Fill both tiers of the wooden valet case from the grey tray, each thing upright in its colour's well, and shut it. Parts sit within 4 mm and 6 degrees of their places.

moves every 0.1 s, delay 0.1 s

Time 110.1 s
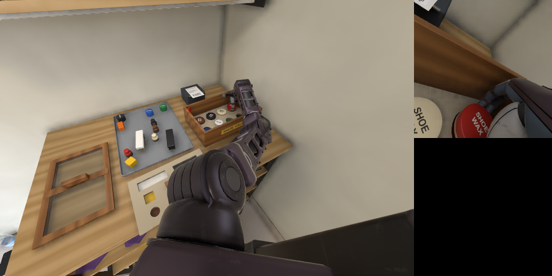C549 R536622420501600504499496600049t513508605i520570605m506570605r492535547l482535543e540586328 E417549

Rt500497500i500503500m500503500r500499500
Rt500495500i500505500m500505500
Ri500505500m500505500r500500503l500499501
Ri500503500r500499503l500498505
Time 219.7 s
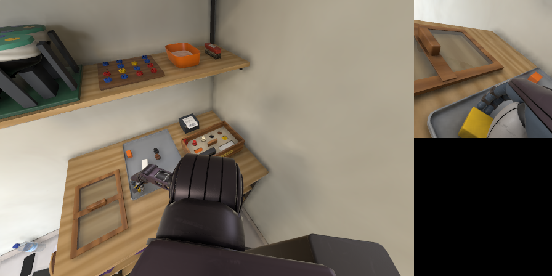C549 R408682323485596478416500554044t512511604i520568605m506568605r492534555l482533550e495627294 E417549

Ri500495500m500495500
Rt500504500i500495500m500495500
Rt500504500i500495500m500495500
Rt500499500i500494500m500498500
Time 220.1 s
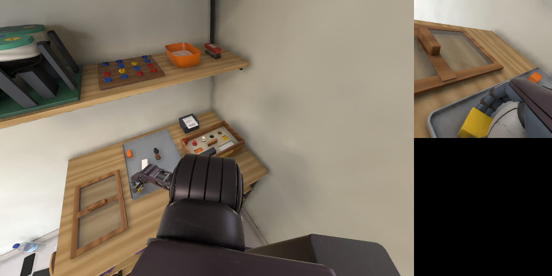C549 R408682323486596478416500554032t512517604i520561606m506561605r492534555l482533550e495627294 E417549

Rt501503499i500498499
Rt501510498i500497499m499497499r500500498l500500499
Rt502516497i500496499m499495498l500500498
Rt501514497i499494499r500500497
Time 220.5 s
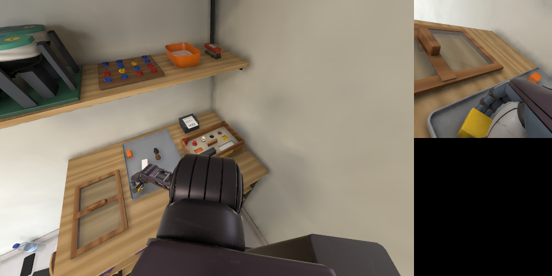C549 R408682323486596478416500554031t512517604i520560605m505560605r492534554l482533549e495627294 E417549

Ri499493498m500493498l501500498
Ri499492498r500500498l501500498
Rr500500498
Rr500500498l500500498
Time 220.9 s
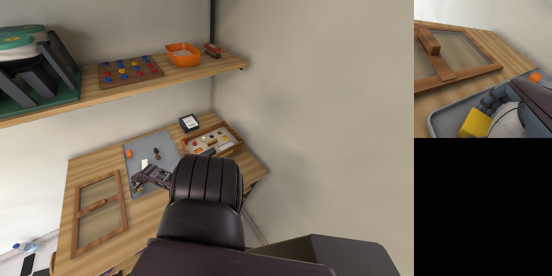C549 R408682323486596478416500554030t513518604i520560605m505560605r492534551l483533547e495627294 E417549

hold
Rr500500498l500500498
R500492500
R500479500
R504464502r500501499l500501499
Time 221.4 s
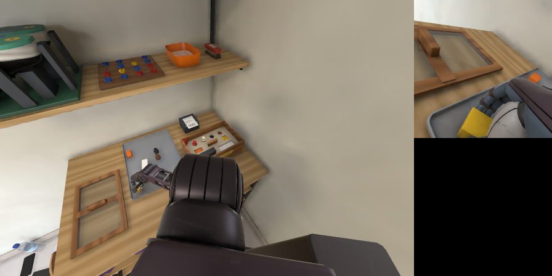C549 R408680323485596478416500554030t512518604i520560605m505560605r492533549l482533544e495627294 E417549

R510454505
R516452509500503499500
R522459513500508499500
R526469516500513500500r500501499l500501499
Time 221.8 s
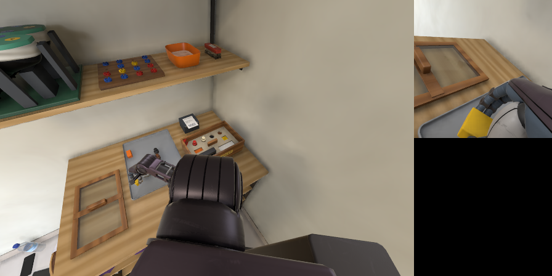C549 R413663326485597479417500556030t512518604i520560605m505560605r492534548l482534544e500626297 E417549

R530477518500517500500
R533484520500519500500
R537489523500520500500
R540493525500521500500t500513497r499501499
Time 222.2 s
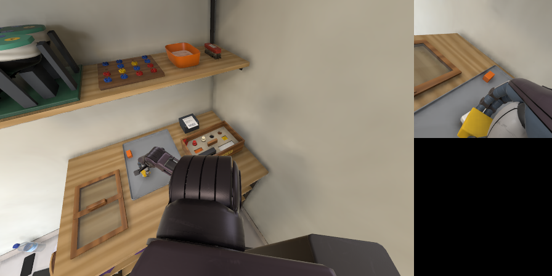C549 R425655334480597483433500574030t512518604i520560605m505560605r492535547l482535543e507626295 E417549

R542495526500521499500
R542497526500521499500
R543497527501521499500e524495501
R542496527501521499500e524493503
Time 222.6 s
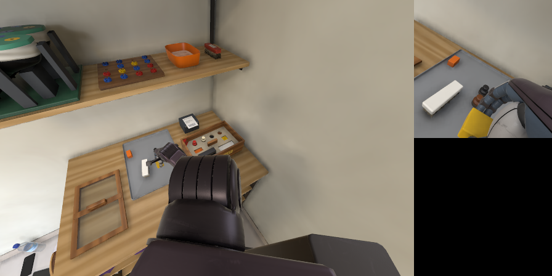C549 R441653345477597488456500590030t512518604i520560605m505560605r491536547l482535543e515626291 E417549

R542496527501520500500
R543496528500520500500
R543497527500521500500
R542496527500521499500e512496503
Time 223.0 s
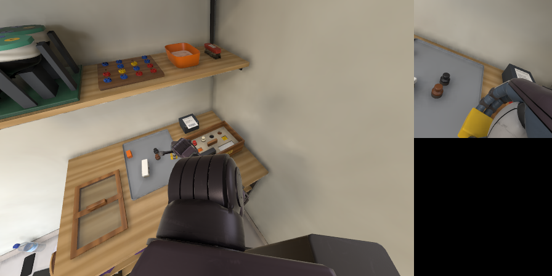C549 R458652356474597495482500598030t512518604i520560605m505560605r491536547l482535543e522625290 E417549

R542497526500521499500e516493508
R542496527501520499500e513493508
R542496527501520499500
R542496527501521499500
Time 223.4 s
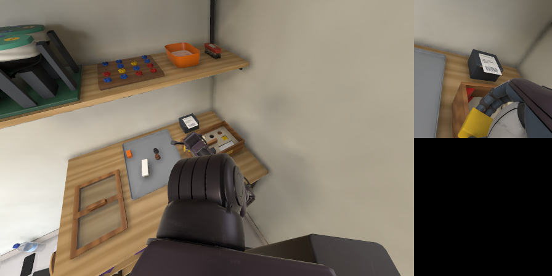C549 R475650367475597503510500599030t512518604i520560605m505560605r491536547l482535543e527622292 E417549

R542496527500521499500
R541496527500521500500
R542496527500521500500
R542496527501521499500
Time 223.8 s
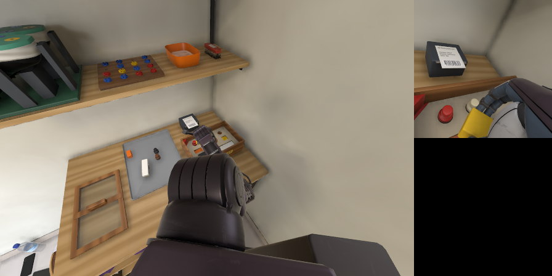C549 R492649379476597509538500593030t512518604i520560605m505560605r491536547l482535543e527622294 E417549

R542495527501521499500
R541496527500521499500
R539497526500520499500t502513498
R537500525501520499500
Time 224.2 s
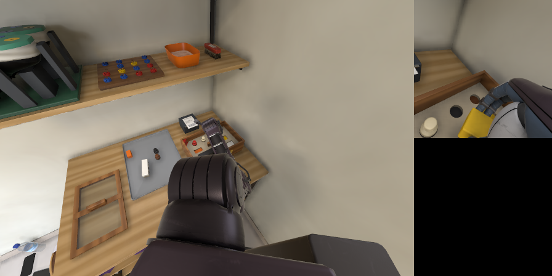C549 R509648390480597515562500578030t512518604i520560605m505560605r491536547l482535543e526620300 E417549

R534503522501521499500
R530509519501520499500
R527516518500517500500
R524526516500512500500
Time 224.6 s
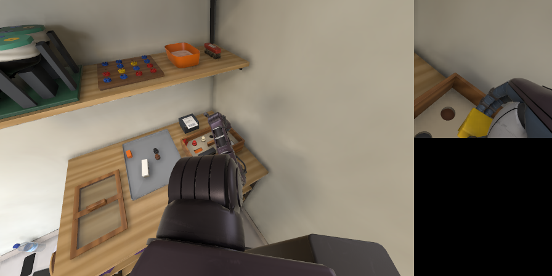C549 R522650399485597521581500559030t512518604i520560605m505560605r491536547l482535543e523617307 E417549

R519535513
R512538507
R505532503
R500520500
